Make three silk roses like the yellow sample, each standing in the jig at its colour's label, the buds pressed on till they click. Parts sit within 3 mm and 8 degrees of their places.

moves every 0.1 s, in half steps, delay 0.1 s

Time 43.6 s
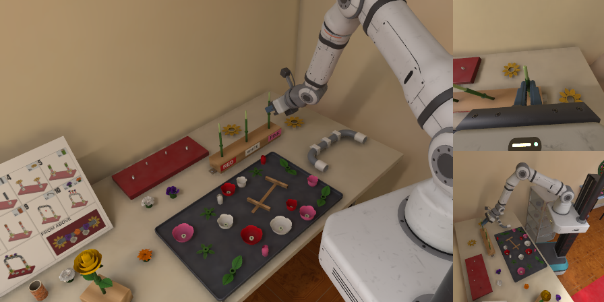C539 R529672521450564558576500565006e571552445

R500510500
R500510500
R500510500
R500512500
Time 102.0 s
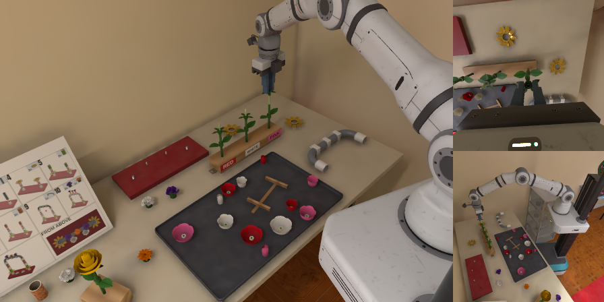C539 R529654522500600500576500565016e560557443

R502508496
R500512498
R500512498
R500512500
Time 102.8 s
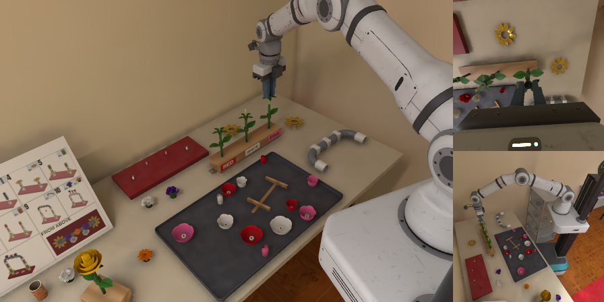C539 R530659521500600500576500565016e560557444

R502510500
R500512498
R500512498
R500510498
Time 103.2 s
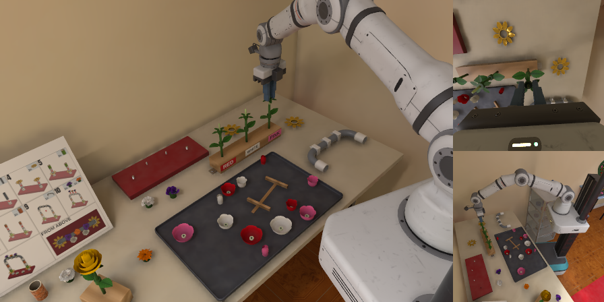C539 R530661520500600500576500565016e560559444

R500510498
R500510498
R500512498
R500510500
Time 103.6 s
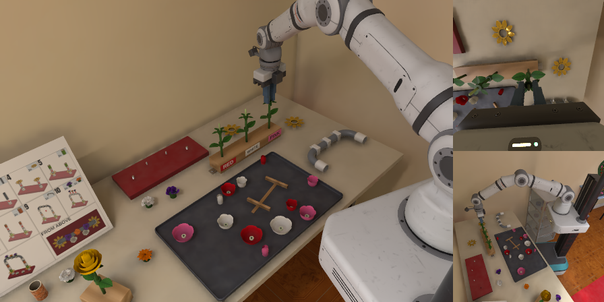C539 R530664520500600500576500565016e560560444

R502506500
hold
R500500498
hold
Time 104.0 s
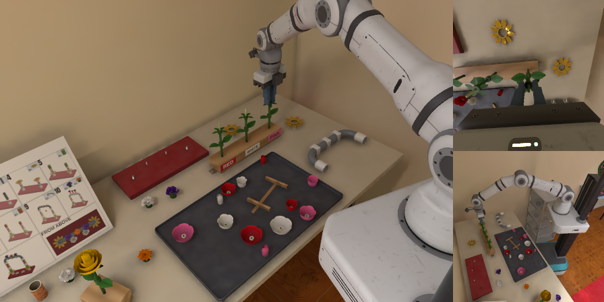C539 R530665520500600500576500565016e560561445

R500500500500500500510
hold
hold
hold
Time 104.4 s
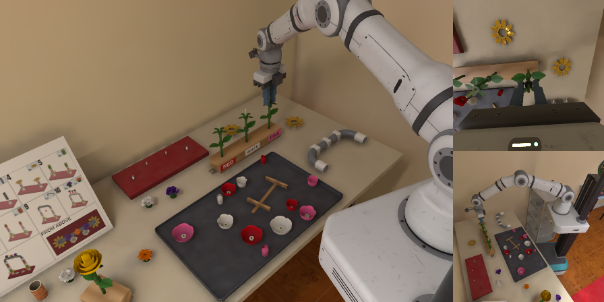C539 R530665520500600500576500565024e560561445

hold
hold
hold
R500468498500500500540
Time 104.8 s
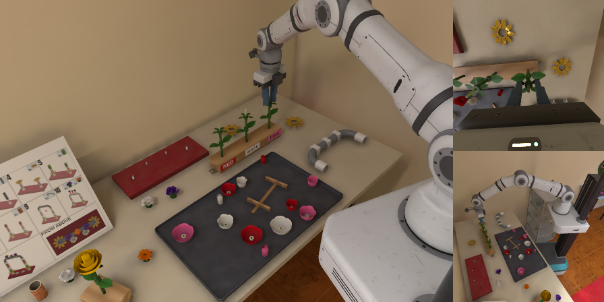C539 R530665520500600500576500565026e560561445

R498438494500500500540
R493432467500500502540
R487456435500500500532
R483486410500500500500
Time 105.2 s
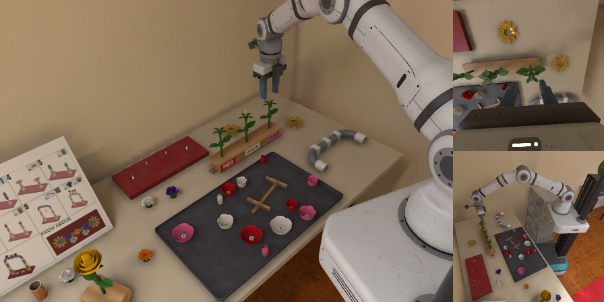C539 R529655516500600500576500565050e560553442

R480510400
R480526396
R478530394
R478530394
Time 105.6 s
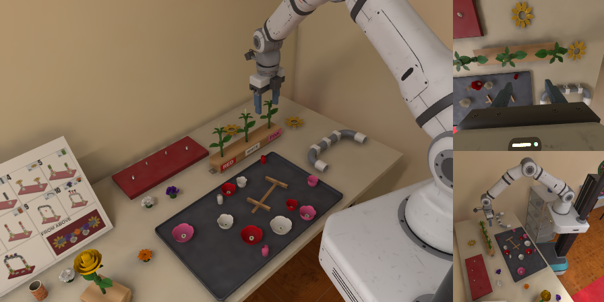C539 R525657496500600500576500565069e557539433

R478530394
R480532396
R480532396
R480530396
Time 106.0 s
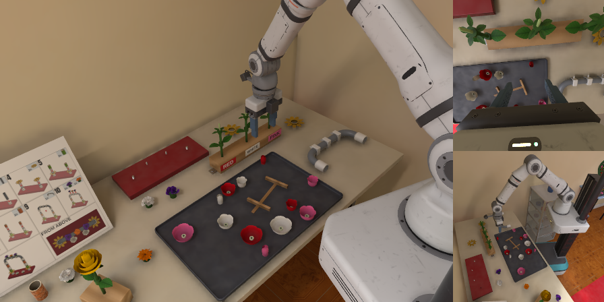C539 R521663474500600500576500565069e552532426

R478530396
R478530396
R480532394
R480530394
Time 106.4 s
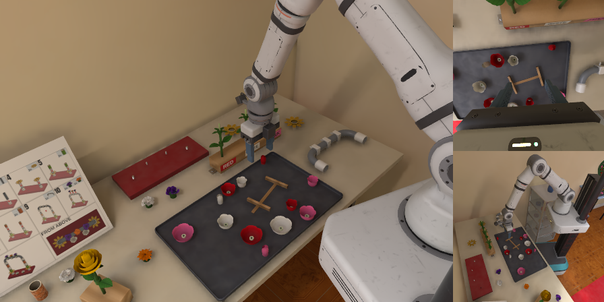C539 R517670452500600501576499565069e546529419

R480530394
R478530396
R478532396498500502500
R478532394
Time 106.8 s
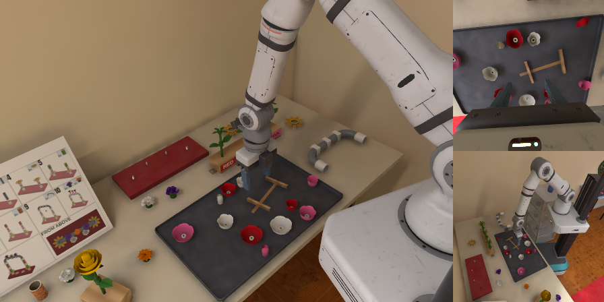C539 R513676431500600501576499565069e537529411

R480532394
R480536398
R481542408
R487550435
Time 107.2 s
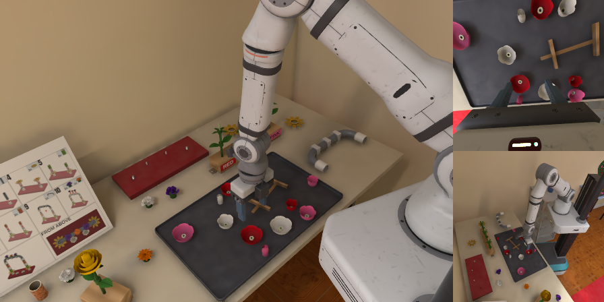C539 R509683410500600500576500565069e526533401

R493550465
R497532488
hold
hold
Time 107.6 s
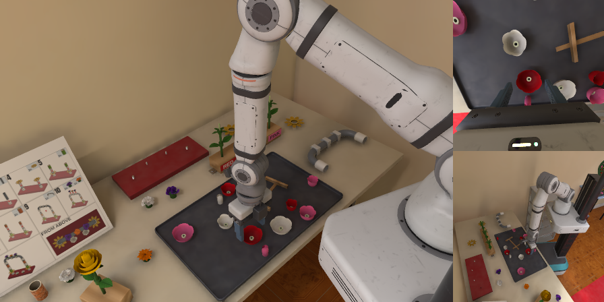C539 R507691403500600500576500565069e518540397

R502500500
R502502500
R502514498
R502526498
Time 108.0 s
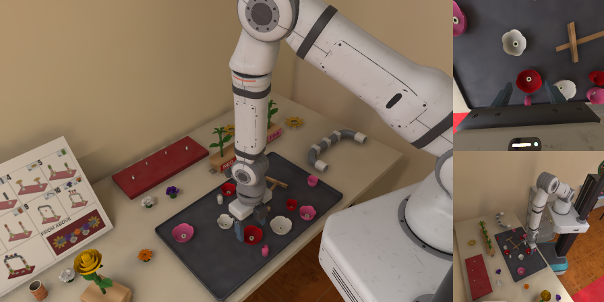C539 R508692403500600500576500565069e518541398

R502528500
R500522502
R500512500
hold
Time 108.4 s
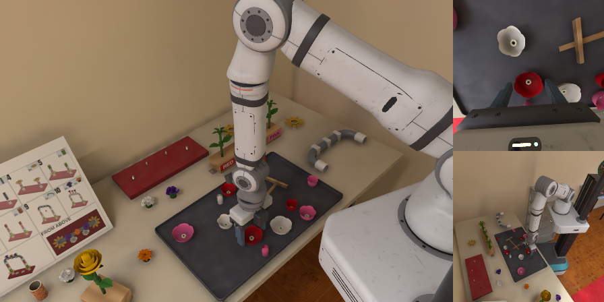C539 R508697403500600500576500565069e516545399

hold
hold
R500498500500500500485
hold
hold
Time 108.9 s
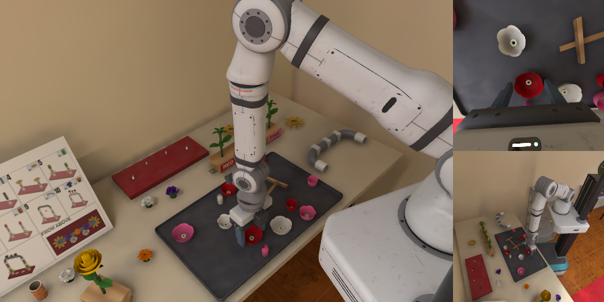C539 R508697403500600500576500565062e516546399

hold
hold
hold
hold
hold
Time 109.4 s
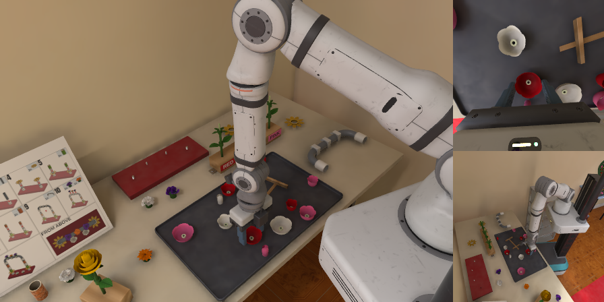C539 R508697403500600500576500565055e516546399

hold
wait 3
R500468502
R499434508
R492412527
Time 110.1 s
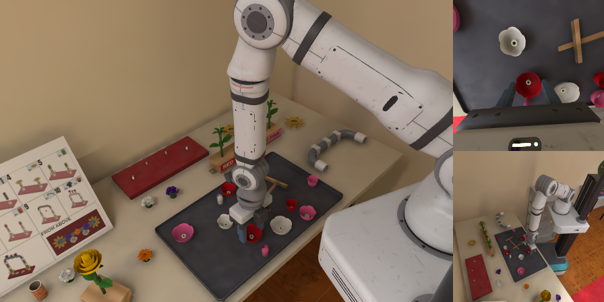C539 R508693403500600500576500565054e517544398

R488412549
R478424573
R475438588
R472448596
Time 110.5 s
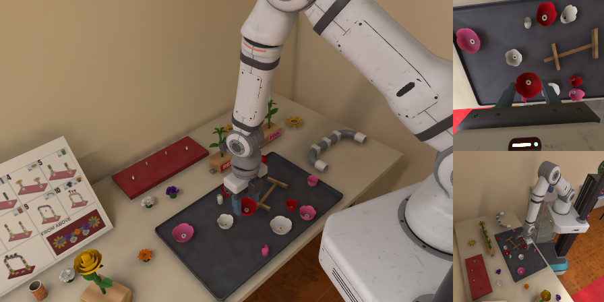C539 R505676414500600500576500565054e527530399

R470450598
R472450598
R472450598
R472452598
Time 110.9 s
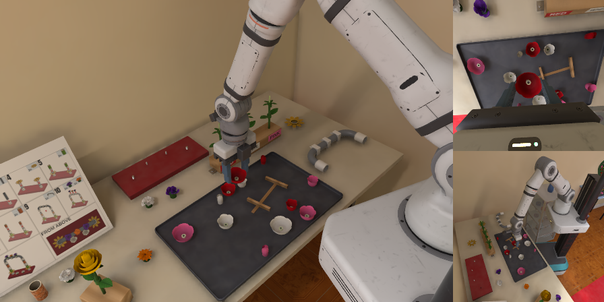C539 R498665437500600499576501565054e535527406

R470452598
R472452596
R472454598
R470462600
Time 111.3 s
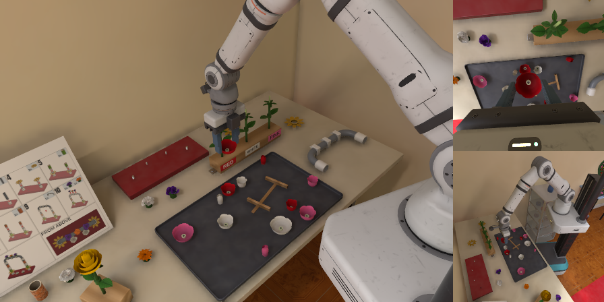C539 R493656454500600499576501565054e538528410

R470472604
R470484604
R470494602
R473502586502500500500
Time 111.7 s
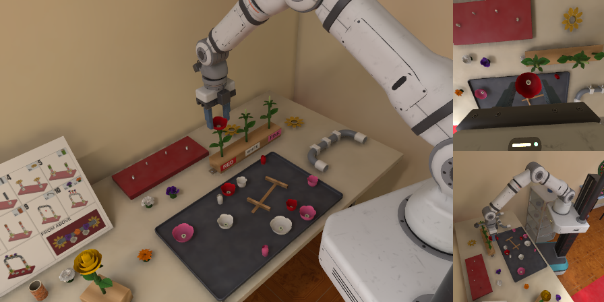C539 R486651476500600499576501565054e538537418

R481504567
R489502537
hold
hold
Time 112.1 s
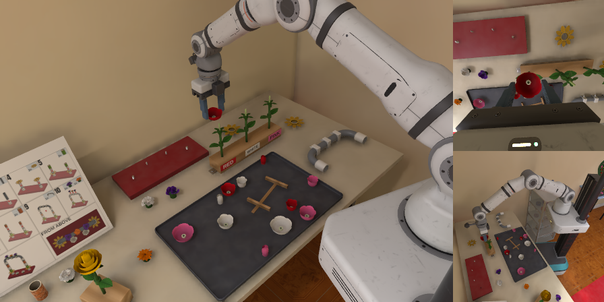C539 R483652488500600500576500565054e536549425

hold
hold
hold
R504500496
R507500492
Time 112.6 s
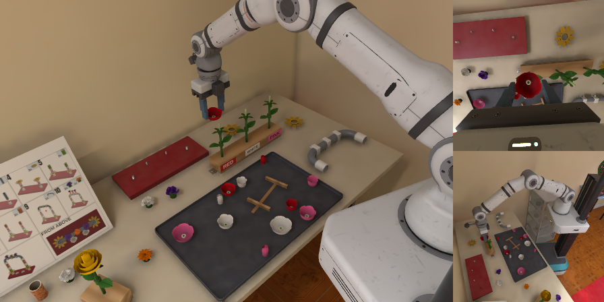C539 R483652487500600500576500565054e536549425

R509500491
R507498488
R507498490
R509500491
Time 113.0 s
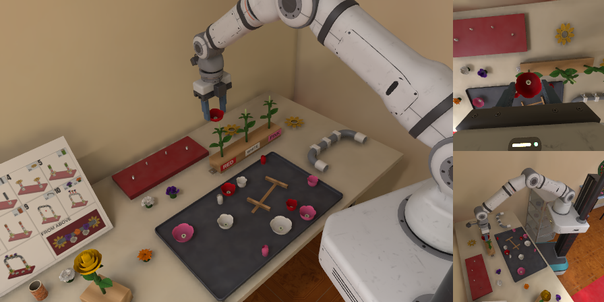C539 R484652485500600500576500565054e536546424

R509502491
R509500491
R507502490
R507504492
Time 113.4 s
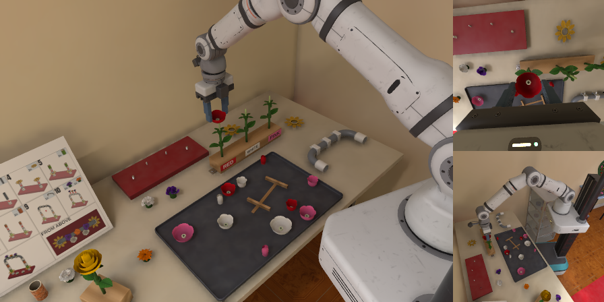C539 R486652484500600500576500565054e537544424

R506508494
R502508496
R500510498
R500512500
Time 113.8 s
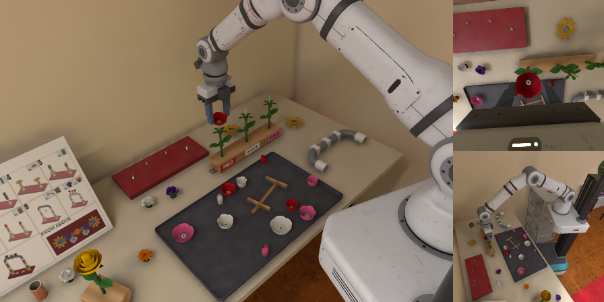C539 R487654483500600500576500565054e537544423

R500512500
R500510500
R500510500
R500512500
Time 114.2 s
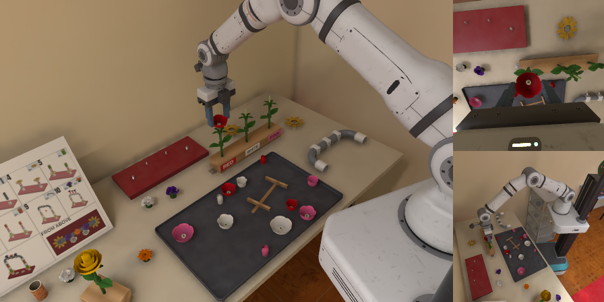C539 R487656483500600500576500565054e537545424

R500512500
R500512500
R500512500
R500512500
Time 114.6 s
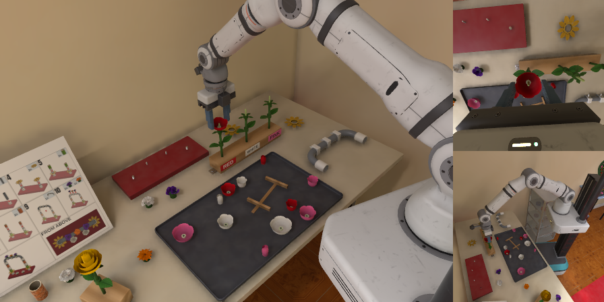C539 R487659483500600500576500565054e536547424

R500510500
hold
hold
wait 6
R500500500500500500513
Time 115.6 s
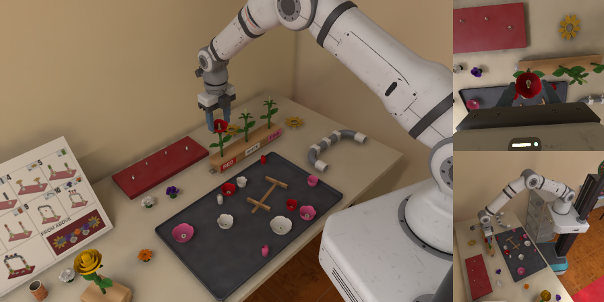C539 R487660483500600500576500565054e536548425

hold
hold
hold
hold
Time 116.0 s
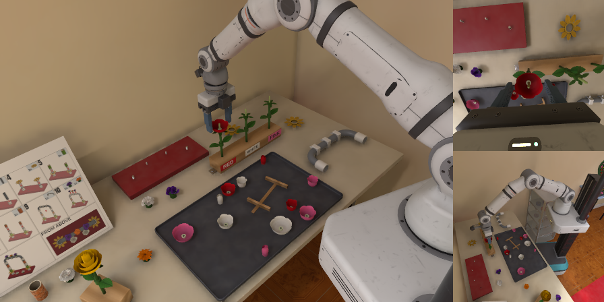C539 R487661483500600500576500565067e536548425

hold
R502470494
R509446485
R525454458
R542492427
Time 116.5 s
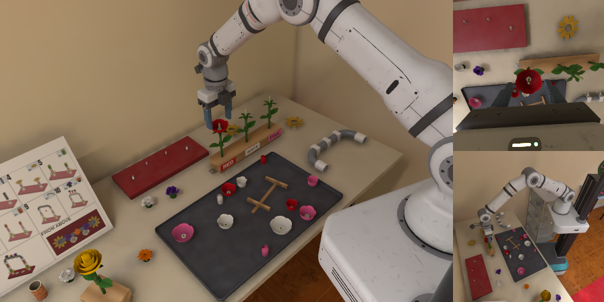C539 R487655482500600500576500565067e537543423

R549520414
R549532412
R551540414
R551542414
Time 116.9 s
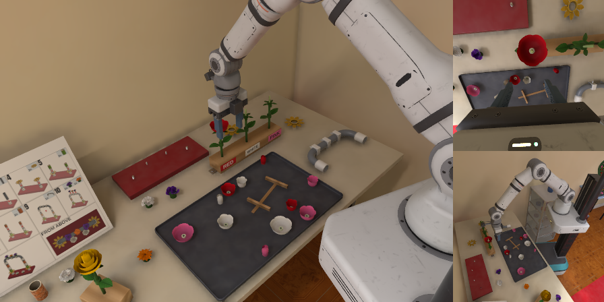C539 R497657466500600500576500565067e540532417

R549542414
R549542414
R549542416
R549542416
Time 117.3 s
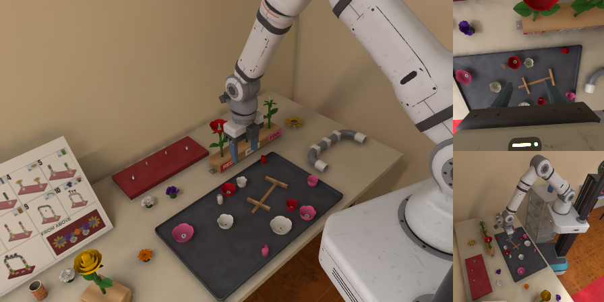C539 R508667446500600500576500565067e541527412

R549542414
R549542414
R549542414
R549544416
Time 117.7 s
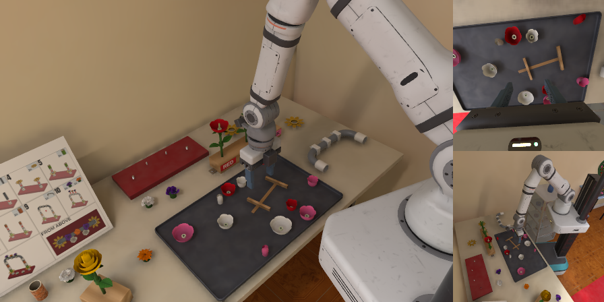C539 R517674430500600500576500565067e539527410

R546548419
R542552427
R530556448
R516552471
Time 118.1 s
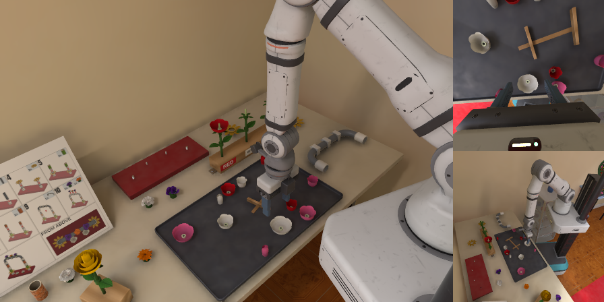C539 R528685412500600500576500565067e531535410

R505532488
R502512498
hold
hold
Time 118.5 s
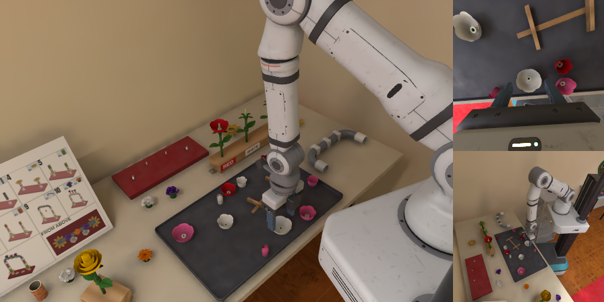C539 R529691410500600500576500565067e528540411

R498514500
R498528500
R500530500
R500522500
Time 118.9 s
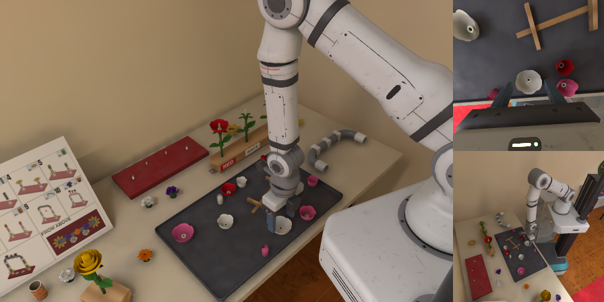C539 R529694410500600500576500565067e527542412

R500512500
R500504500
hold
hold
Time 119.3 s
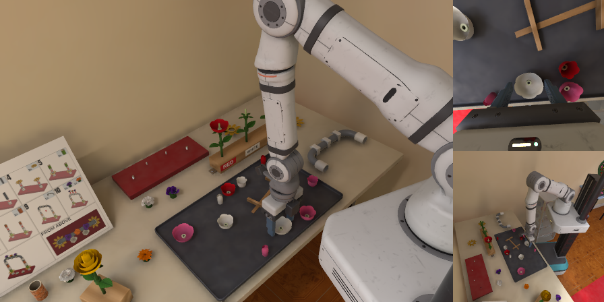C539 R529697410500600500576500565067e526545413

R500500500500500500487
hold
hold
hold
hold
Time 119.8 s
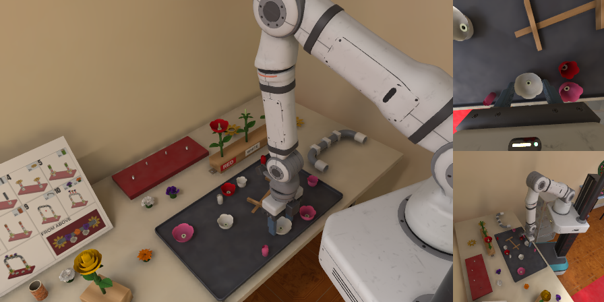C539 R529697410500600500576500565057e526545413

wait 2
R500500500500500500497
R500500500500500500496
R500500500500500500509
hold
